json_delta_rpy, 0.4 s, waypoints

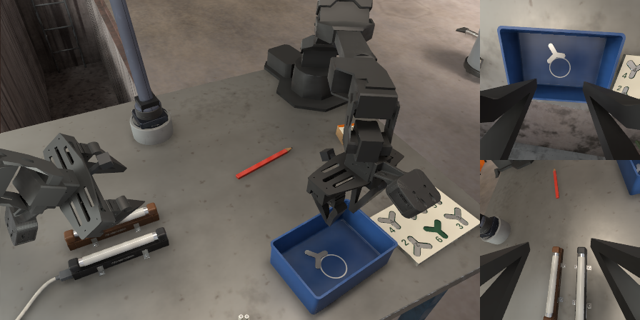R 313 -142 168, -24 68 -70, 96 4 -29, 66. L 510 134 132, 5 -4 -100, -2 100 -4, 50. Camera 740 -198 598, -62 38 -69, 52 85 0

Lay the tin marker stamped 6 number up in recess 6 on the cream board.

{"right": {"position": {"x": 0.0, "y": 0.0, "z": 0.1}, "rotation": {"roll": 0.0, "pitch": -0.1, "yaw": 0.0}}, "left": {"position": {"x": 0.6, "y": -2.0, "z": -3.3}, "rotation": {"roll": 0.0, "pitch": -0.2, "yaw": -4.0}, "grip": 0.32}}
